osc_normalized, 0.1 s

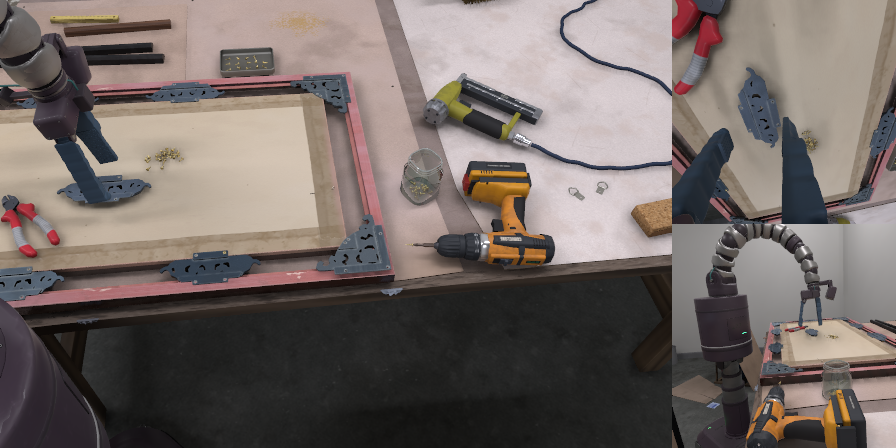R 458 288 886, 19 -9 -98, 71 70 8, 87. Camera 82 -525 1697, 51 37 -78, 62 -79 3

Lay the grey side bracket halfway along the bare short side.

[-0.006, 0.005, -0.048, 0.006, 0.000, 0.007, -0.50]
